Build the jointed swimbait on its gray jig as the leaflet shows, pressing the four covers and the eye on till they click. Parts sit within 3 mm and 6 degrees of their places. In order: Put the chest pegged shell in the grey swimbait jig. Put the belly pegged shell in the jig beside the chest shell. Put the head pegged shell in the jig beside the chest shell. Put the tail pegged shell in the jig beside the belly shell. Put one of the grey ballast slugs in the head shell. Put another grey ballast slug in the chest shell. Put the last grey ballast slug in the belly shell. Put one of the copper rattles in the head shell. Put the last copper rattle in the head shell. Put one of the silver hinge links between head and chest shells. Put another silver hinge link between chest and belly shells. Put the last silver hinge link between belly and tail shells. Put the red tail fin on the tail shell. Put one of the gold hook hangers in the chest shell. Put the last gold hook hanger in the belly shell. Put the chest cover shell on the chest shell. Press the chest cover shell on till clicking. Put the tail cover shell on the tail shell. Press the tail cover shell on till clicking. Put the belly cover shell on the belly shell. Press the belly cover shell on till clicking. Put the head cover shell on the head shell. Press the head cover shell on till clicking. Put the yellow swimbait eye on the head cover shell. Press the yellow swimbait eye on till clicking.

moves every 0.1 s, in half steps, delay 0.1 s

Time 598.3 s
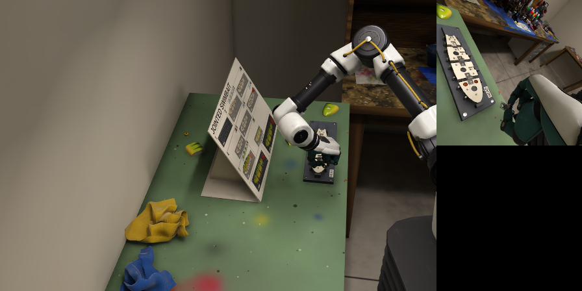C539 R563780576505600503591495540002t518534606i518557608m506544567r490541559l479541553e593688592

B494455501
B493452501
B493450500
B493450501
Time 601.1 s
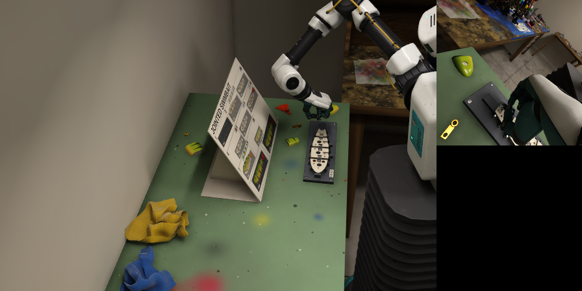C539 R570787637506600502600494504002t518534606i518557608m506544567r490541559l479541553e592691660

R510520457499542499500
R506530470499528499500
R504534484499514499500
R503524494
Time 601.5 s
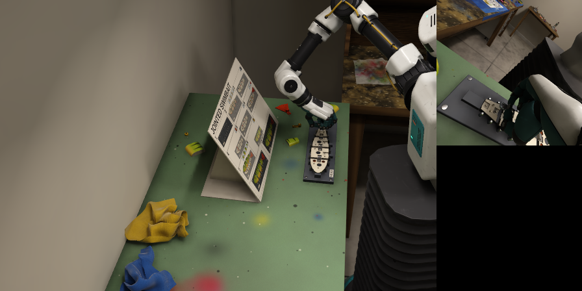C539 R571792629507600499597493478002t518534606i518557608m506544567r490541559l479541553e590694660

hold
hold
hold
hold
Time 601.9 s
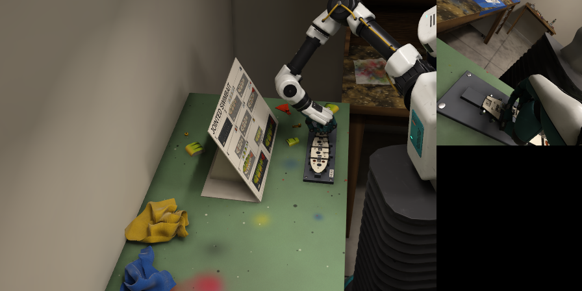C539 R571795629507600499597493477002t518534606i518557608m506544567r490541559l479541553e589694660

R500498497500502500500
R500502497
R501506499
R501508499499500501500
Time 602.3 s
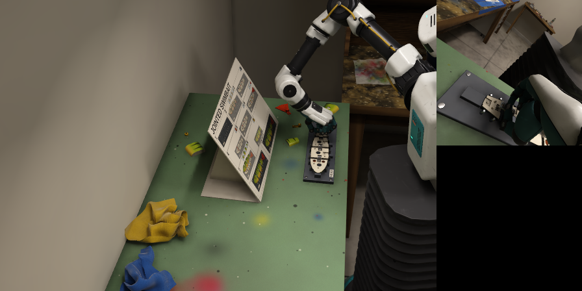C539 R571796629507600499597493476002t518534606i518557608m506544567r490541559l479541553e589695660

R501508499499502501500
R501508499t500501500i501496498
R501506499
R501504499
